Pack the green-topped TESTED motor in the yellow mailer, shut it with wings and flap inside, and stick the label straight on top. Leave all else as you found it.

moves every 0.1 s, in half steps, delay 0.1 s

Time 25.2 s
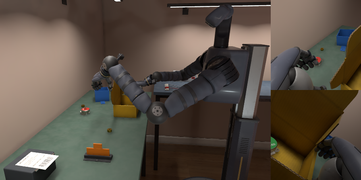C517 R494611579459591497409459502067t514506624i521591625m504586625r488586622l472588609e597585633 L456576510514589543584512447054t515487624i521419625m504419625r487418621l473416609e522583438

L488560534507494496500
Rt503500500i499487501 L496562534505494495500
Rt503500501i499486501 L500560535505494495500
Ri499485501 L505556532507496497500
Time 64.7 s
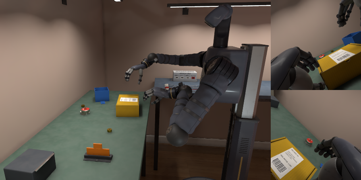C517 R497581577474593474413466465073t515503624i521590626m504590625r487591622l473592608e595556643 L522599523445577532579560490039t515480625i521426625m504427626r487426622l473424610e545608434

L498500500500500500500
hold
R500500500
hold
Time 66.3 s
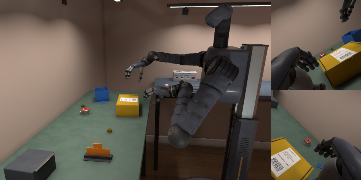C517 R497579578475593474412466465073t515503624i521591626m504591625r487591622l473593608e596555644 L522597521447578532580559488042t515482625i521425625m504425626r487424622l473423610e546608432

done
